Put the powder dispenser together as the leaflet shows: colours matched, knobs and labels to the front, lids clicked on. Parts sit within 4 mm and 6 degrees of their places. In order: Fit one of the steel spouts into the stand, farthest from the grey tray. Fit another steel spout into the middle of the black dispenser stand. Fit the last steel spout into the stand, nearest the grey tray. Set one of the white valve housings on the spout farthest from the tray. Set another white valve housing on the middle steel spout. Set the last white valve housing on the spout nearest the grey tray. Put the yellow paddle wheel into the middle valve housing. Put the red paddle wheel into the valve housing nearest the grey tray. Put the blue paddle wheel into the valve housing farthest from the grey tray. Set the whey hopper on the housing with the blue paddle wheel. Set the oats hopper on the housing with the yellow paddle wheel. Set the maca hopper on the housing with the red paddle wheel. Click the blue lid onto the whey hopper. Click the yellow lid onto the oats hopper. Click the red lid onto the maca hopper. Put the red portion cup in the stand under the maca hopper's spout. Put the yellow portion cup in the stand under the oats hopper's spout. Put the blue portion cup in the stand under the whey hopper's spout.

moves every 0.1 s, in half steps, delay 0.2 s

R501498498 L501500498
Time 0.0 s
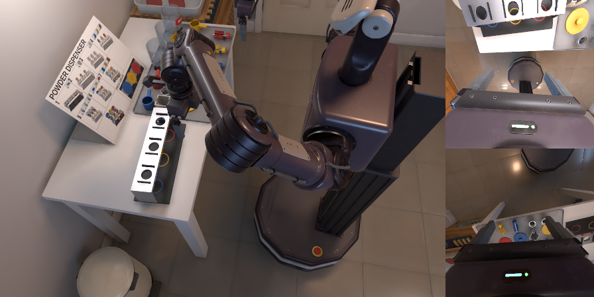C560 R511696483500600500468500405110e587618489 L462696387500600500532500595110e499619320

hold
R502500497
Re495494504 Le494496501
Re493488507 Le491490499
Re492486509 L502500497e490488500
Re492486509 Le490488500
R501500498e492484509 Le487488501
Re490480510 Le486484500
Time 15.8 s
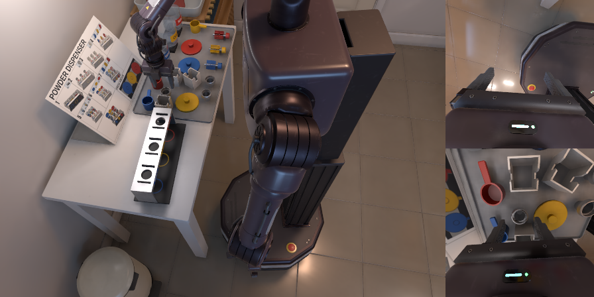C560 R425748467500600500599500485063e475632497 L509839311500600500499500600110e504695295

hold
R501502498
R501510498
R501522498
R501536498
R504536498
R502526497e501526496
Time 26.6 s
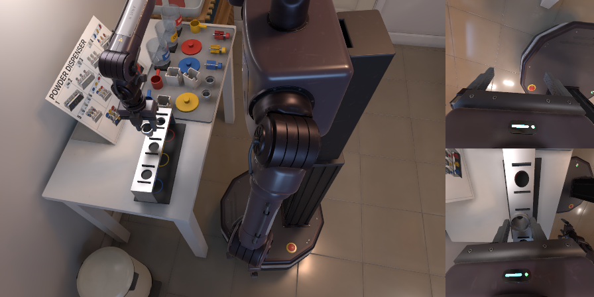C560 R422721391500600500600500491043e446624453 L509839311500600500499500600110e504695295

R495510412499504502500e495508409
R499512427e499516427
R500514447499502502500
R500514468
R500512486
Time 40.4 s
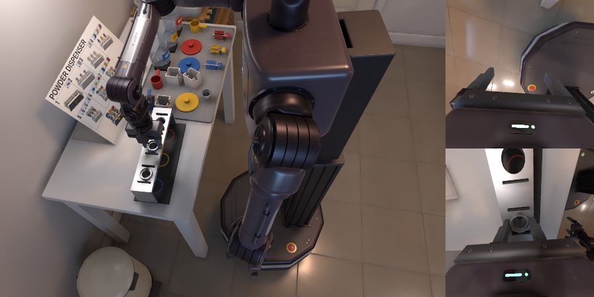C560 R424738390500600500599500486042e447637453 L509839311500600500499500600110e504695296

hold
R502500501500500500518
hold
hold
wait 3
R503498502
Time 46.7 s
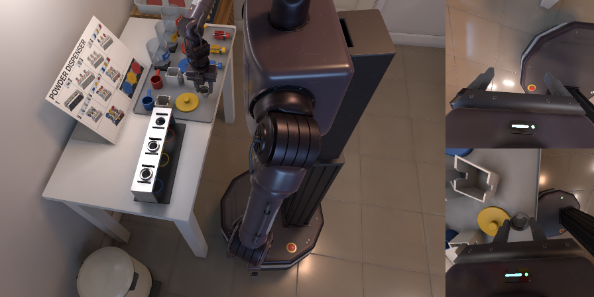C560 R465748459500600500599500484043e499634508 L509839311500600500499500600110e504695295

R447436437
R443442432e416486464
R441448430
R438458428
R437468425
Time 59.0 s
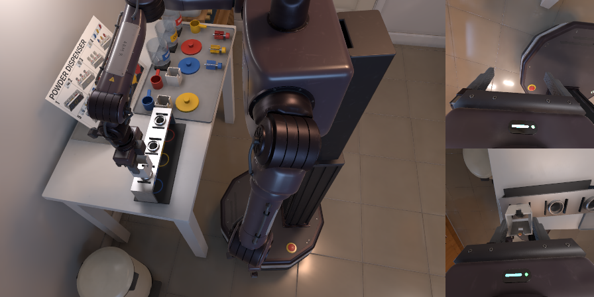C560 R421719363500600500513500599051e445622428 L509839311500600500499500600110e504695296

hold
hold
R503506502
R503514502
R503520502501498503500
R502520501
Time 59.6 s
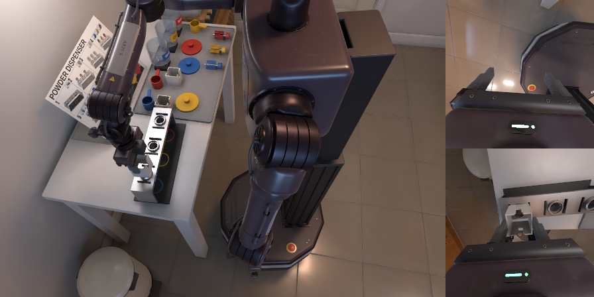C560 R421720364500600500513500599051e445623428 L509839311500600500499500600110e504695296

R502518501500500500500
R502518501
R503516502
R502512504
R501506503
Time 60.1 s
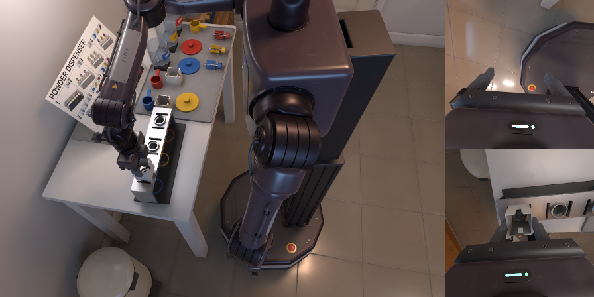C560 R421726363500600500513500599051e445626426 L509839311500600500499500600110e504695296

hold
R503500502
hold
R503500502500500500518
hold
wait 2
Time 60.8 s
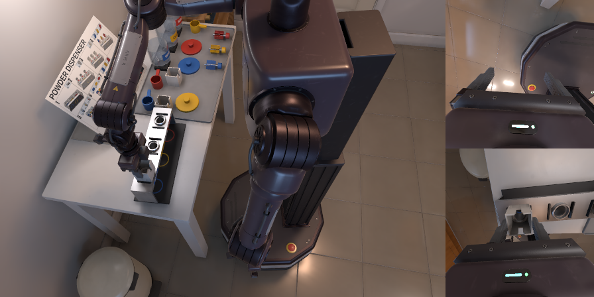C560 R421727364500600500513500599051e445626426 L509839311500600500499500600110e504695296

hold
hold
R502496501
R502490501
R502480504
R502464511
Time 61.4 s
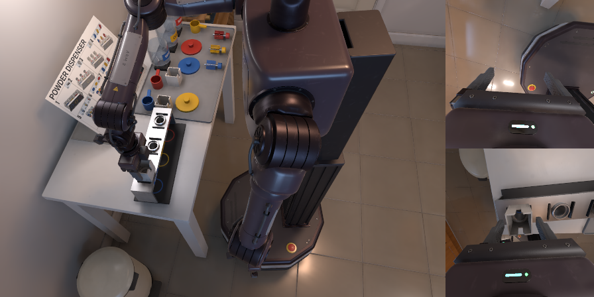C560 R421727363500600500513500599069e445626426 L509839311500600500499500600110e504695296

R502452521
R503452548
R504460578500502500500
R508472595e507474589
R507484602500502500500e513480591
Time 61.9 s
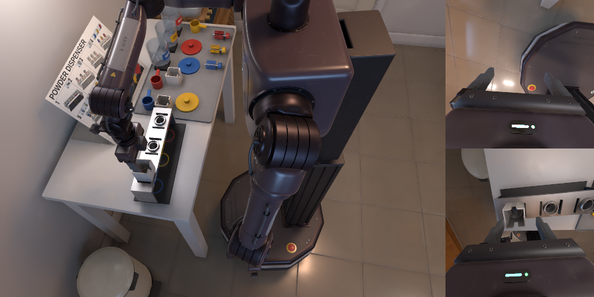C560 R421717371499600500513500599069e444619439 L509839311500600500499500600110e504695296

R506492604500502500500e518488590
R506498604e523494586
R506504604501502498500e528496582
R506510604e534498581
R506516601500502500500e537502577
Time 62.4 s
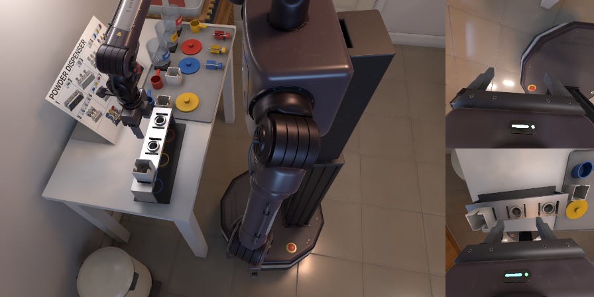C560 R422714399499600500515500599069e450615464 L509839311500600500499500600110e504695296

R504522600500504500500e539504570
R507528599
R505532598
R506538594500502500500
R505546588
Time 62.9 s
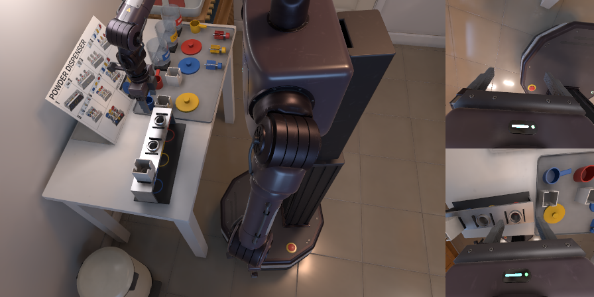C560 R423720428500600500517500599069e462618484 L509839311500600500499500600110e504695295

R504558576500502500500
R505566559e519542522
R503564538500502500500
R502556521
R501538506e496530495
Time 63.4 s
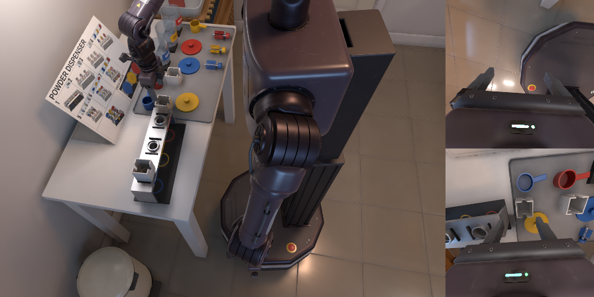C560 R424736449500600500519500598069e469627492 L509839311500600500499500600110e504695296

R503522499502502501500e500526500 Le497500498
R503508499
hold
hold
hold
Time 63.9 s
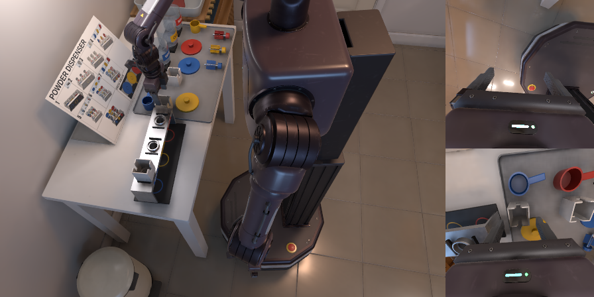C560 R424744450500600500520500598069e469631492 L509839311500600500499500600110e504695295

hold
hold
R501500498
hold
R501498498
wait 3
R503508499
R503518499
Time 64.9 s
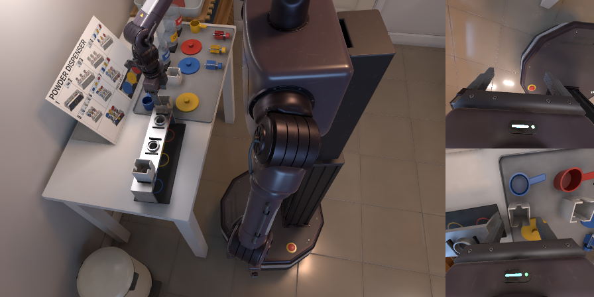C560 R424744450500600500520500598069e469631492 L509839311500600500499500600110e504695295

R503530499
R501538498
R501534498
R503522499
R503510499499498502500
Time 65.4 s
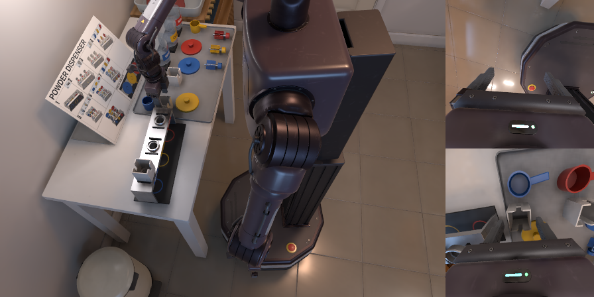C560 R424751450500600500520500598069e467636489 L509839311500600500499500600110e504695295

hold
hold
R501498498500500500460
R501498498500500500460
R503498499500500500460
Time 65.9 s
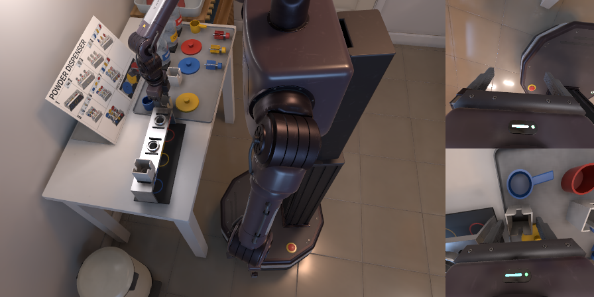C560 R424753450500600500519500598069e467636489 L509839311500600500499500600110e504695295

hold
hold
R500498500500500500460
R500498500500500500490
R501498498500500500490
R503496499502500501490
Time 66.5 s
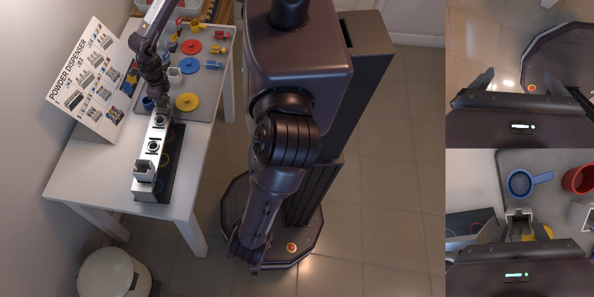C560 R424753450500600500519500598051e467636489 L509839311500600500499500600110e504695295

R503488499
R503478499
R501458498
R501438498
R503418492498498499500
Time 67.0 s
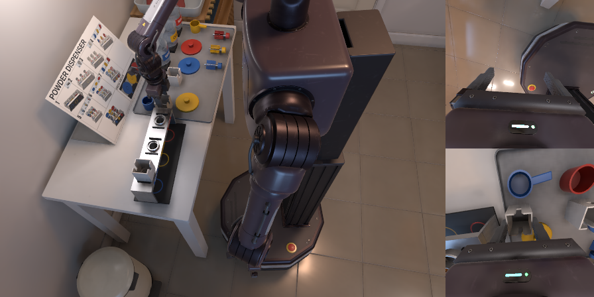C560 R424750450500600500519500598051e468634491 L509839311500600500499500600110e504695295

R503404488e513456513
R503398478501498498500
R502400465501498498500
R501416442500498500500
R501434421500496500500
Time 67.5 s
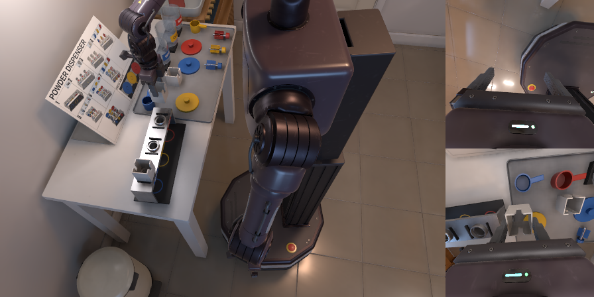C560 R425725446500600500518500598051e471623494 L509839311500600500499500600110e504695296

R502458402e446470441
R500478393501498498500e439466426
R501494392500498500500e440484418
R501504392499498502500e446502417
R504514396499498502500e452512418
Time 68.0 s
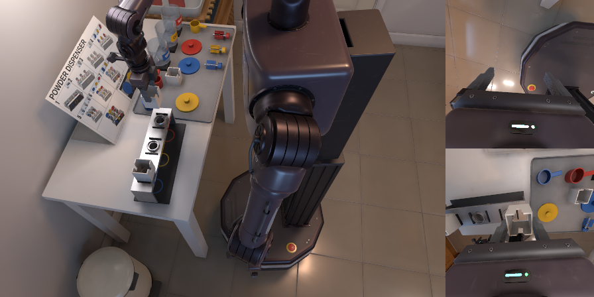C560 R424712422500600500515500599051e458616478 L509839311500600500499500600110e504695296

R504520403500498500500
R503520417500498500500
R503518436497498501500
R502514458497498501500
R501508477
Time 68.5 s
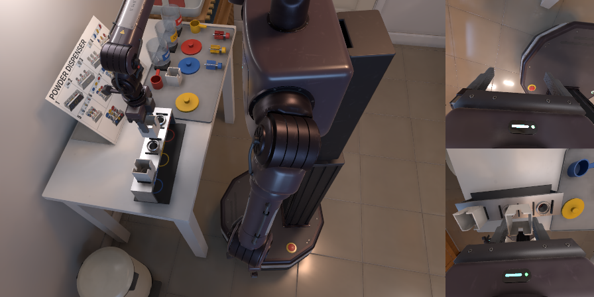C560 R424717395500600501513499599051e447620458 L509839311500600500499500600110e504695295

R501502491
hold
R502498501
hold
hold
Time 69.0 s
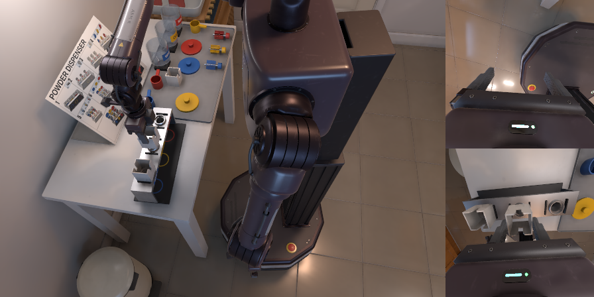C560 R424719390500600500513500599051e447621455 L509839311500600500499500600110e504695295

hold
hold
R502498504
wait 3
R502508501
R502516501
R502520504
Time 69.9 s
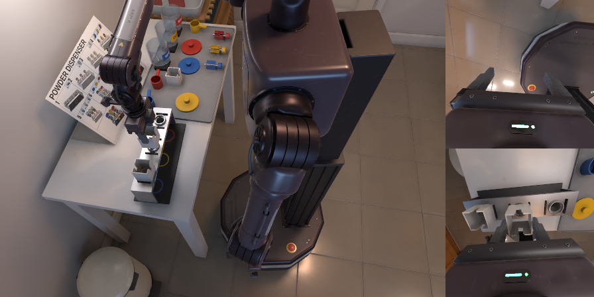C560 R424720390500600500513500599051e446622455 L509839311500600500499500600110e504695295

R502520504
R502520501
R502518501
R502516501
R502514501
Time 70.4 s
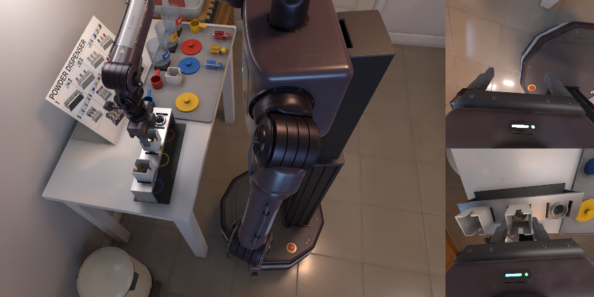C560 R424726390500600500513500599051e446625454 L509839311500600500499500600110e504695295

hold
R503500502
hold
hold
R502500501502500501518
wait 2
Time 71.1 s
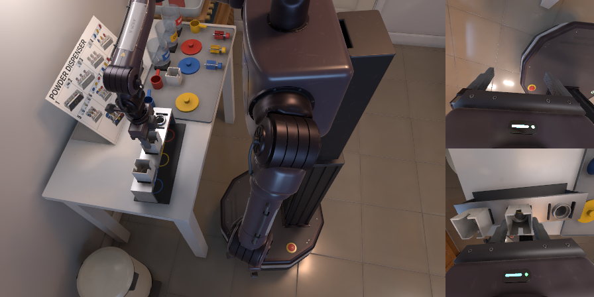C560 R424727390500600500513500599051e446626453 L509839311500600500499500600110e504695295

hold
hold
hold
R503494502
R503486502
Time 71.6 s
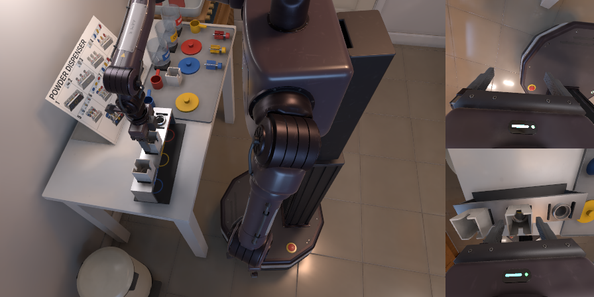C560 R424728390500600500513500599069e446626453 L509839311500600500499500600110e504695295

R503472507
R503458514
R504456537e512466535
R507466571
R509480593500502500500
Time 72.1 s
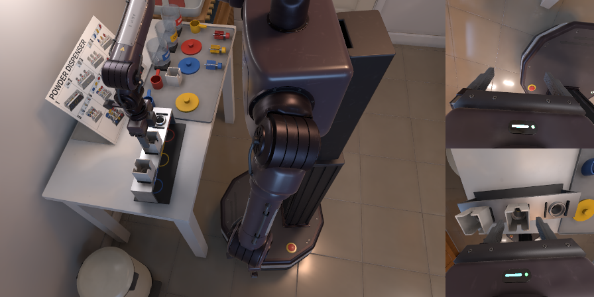C560 R424721393499600500513500599069e448621458 L509839311500600500499500600110e503695295

R509494603
R511506604498502499500
R509512603
R510516602501502498500
R510520602e548502557
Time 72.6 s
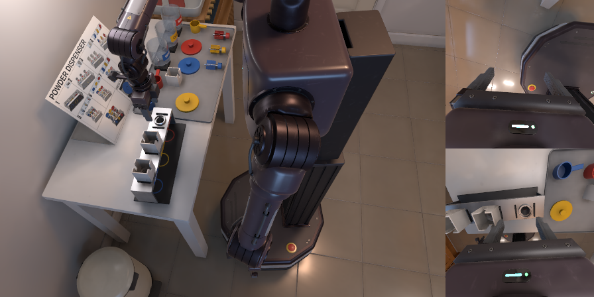C560 R426718419500600499514501599069e460619481 L509839311500600500499500600110e503695295

R509524601502502501500
R508528598
R509534596500502500500
R508534598500504500500e552526541
R509536596
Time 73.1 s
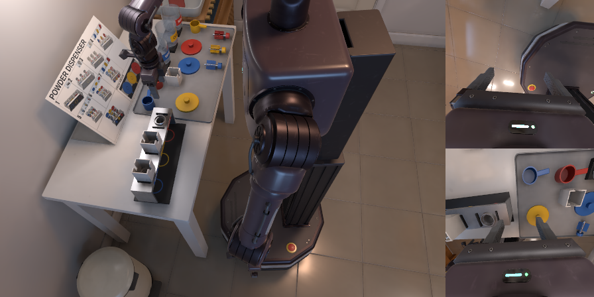C560 R428725447500600500516500599069e474622496 L509839311500600500499500600110e504695296

R510538594
R508538591502502501500
R508540588e531524514
R507536578500502500500
R506528565
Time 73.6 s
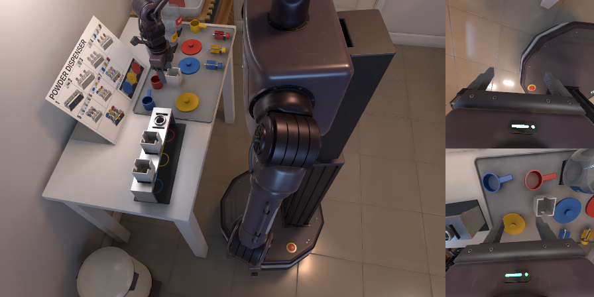C560 R430736474500600500518500598069e487628504 L509839311500600500499500600110e504695296

R505520545
R504512527
R503506514502502501500
hold
hold
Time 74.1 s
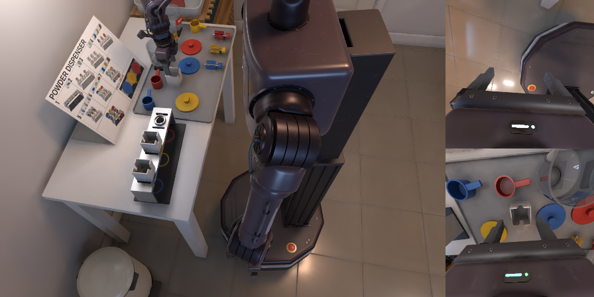C560 R431743488500600500519500598069e490630505 L509839311500600500499500600110e504695295

hold
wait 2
R501496496
R502496494
hold
hold
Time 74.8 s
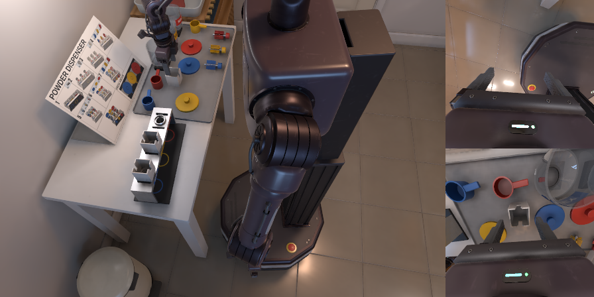C560 R431743488500600500520500598069e490630505 L509839311500600500499500600110e504695295

hold
R503508499
R504518501
R506532499
R504542498
R503536499
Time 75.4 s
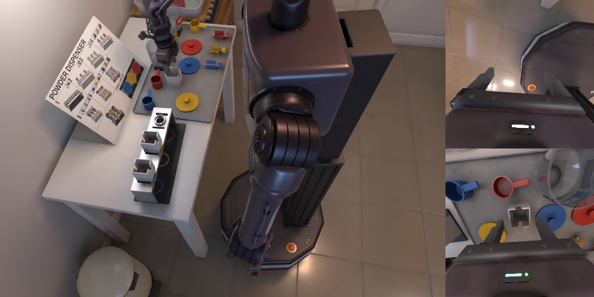C560 R432746488500600500520500598069e488632504 L509839311500600500499500600110e504695295

R501522498
R501508498
hold
R502498497
R502498497500500500460
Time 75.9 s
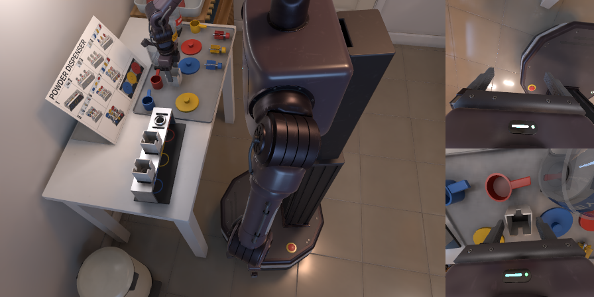C560 R432753488500600500520500598069e486634503 L509839311500600500499500600110e504695295

R501498498500500500460
R501498498500500500460
R501498498500500500460
R503498499500500500460
R503498499500500500490
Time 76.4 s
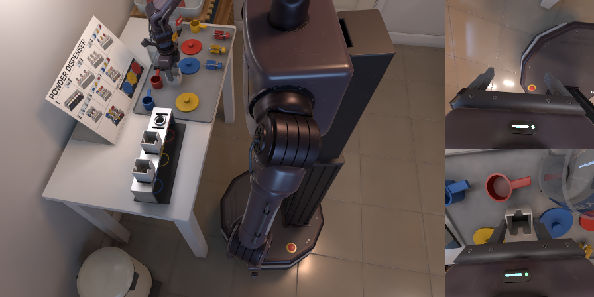C560 R432753488500600500520500598052e485634503 L509839311500600500499500600110e504695295

R503494499500500500490
R502486497500500500490
R501472488
R501460477
R499450458500498500500
